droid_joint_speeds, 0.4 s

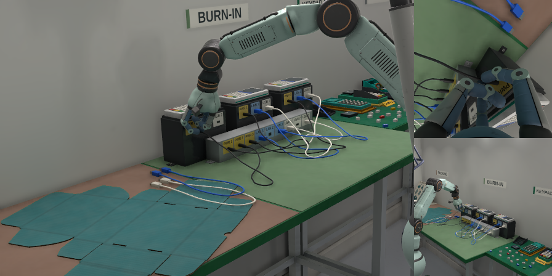R joints -27 26 74 -17 53 35, 583 251 900, 31 0 -95, 95 0 31, 14, tips 0 27 99, 8 1 129, -9 2 129. Torso joints 110. Base. Camera -580 1333 1338, 69 -67 -27, -70 -71 -6

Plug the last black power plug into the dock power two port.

[-0.02, -0.04, 0.00, 0.00, 0.05, 0.00, 0.93, 0.000, -0.057, 0.057, 0.028, 0.023, 0.024, -0.022, 0.019, 0.018, 0.000, 0.000, 0.000, 0.000]
